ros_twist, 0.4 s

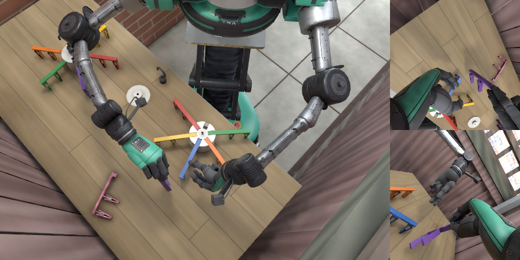R 557 -163 195, 46 25 -85, 37 82 44, 0, tips 15 43 123, 20 54 125, 4 59 127, -10 40 66, -21 39 60. L 533 -69 170, -44 -79 -43, -44 -23 87, 32, tips 16 -23 124, 24 -70 125, 7 -70 125, -9 -40 66, -21 -39 60. Base. Camera 727 -47 1023, -35 -3 -94, -9 100 0

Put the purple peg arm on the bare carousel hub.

right_twist: {linear: {x: 0.007, y: 0.036, z: 0.008}, angular: {x: -0.27, y: -0.35, z: 0.02}}
right_gripper: {position: 0.000}
right_thumb: {thumb_x: 0.001, thumb_y: 0.002, thumb_z: 0.000}
right_index: {index_x: 0.000, index_y: 0.000, index_z: 0.000}
right_middle: {middle_x: 0.000, middle_y: 0.000, middle_z: 0.000}
right_ring: {ring_x: 0.000, ring_y: 0.000, ring_z: 0.000}
right_little: {little_x: 0.000, little_y: 0.000, little_z: 0.000}
left_twist: {linear: {x: -0.006, y: 0.025, z: 0.018}, angular: {x: -0.09, y: 0.32, z: 0.20}}
left_gripper: {position: 0.032}
left_thumb: {thumb_x: 0.000, thumb_y: 0.000, thumb_z: 0.000}
left_index: {index_x: 0.000, index_y: 0.000, index_z: 0.000}
left_middle: {middle_x: 0.000, middle_y: 0.000, middle_z: 0.000}
left_ring: {ring_x: 0.000, ring_y: 0.000, ring_z: 0.000}
left_little: {little_x: 0.000, little_y: 0.000, little_z: 0.000}
cmd_vel: {linear: {x: 0.000, y: 0.000}, angular: {z: 0.000}}
